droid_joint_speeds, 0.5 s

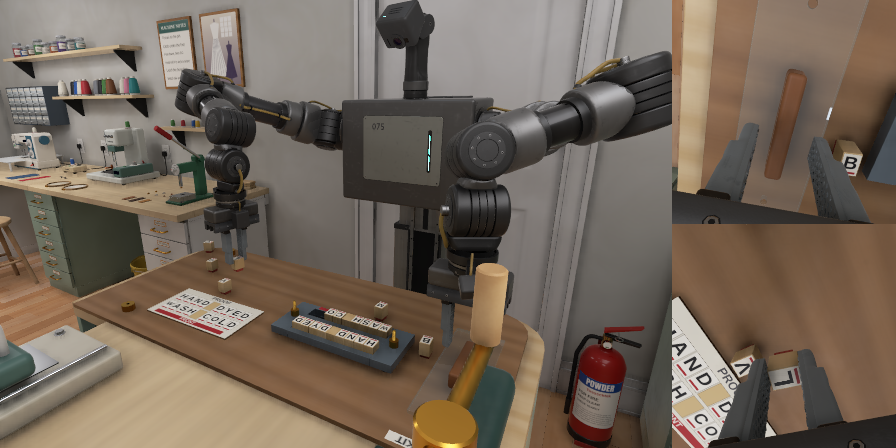R joints 111 31 -115 110 -71 12 89, 504 -230 82, 1 0 -100, -98 20 -1, 23. L joints 109 36 -118 98 -71 13 -29, 545 303 67, 0 0 -100, 2 -100 0, 40. Torso joints 721. Base. Camera 1103 445 433, -79 -53 -30, -55 84 -2

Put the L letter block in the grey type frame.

[0.01, -0.56, 0.15, -0.22, 0.02, 0.00, 0.16, 0.82, 0.00, 0.00, 0.00, 0.01, 0.00, 0.00, 0.01, 0.63, 0.000, 0.000, 0.000, 0.000]
